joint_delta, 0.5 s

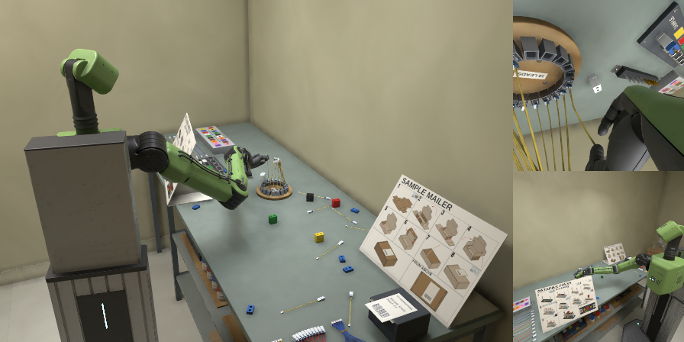R joints 15 48 81 -47 -72, 560 -641 136, 31 -95 0, 72 23 -65, 6, tips 18 31 107, 18 61 107, 7 43 73, -10 40 66. Torso joints 661. Base. Camera -1263 -226 913, 90 -18 -41, -20 -98 -1

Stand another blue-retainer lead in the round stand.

R486502528480509499t500501500i500501500m500500501r500500500 B500500500
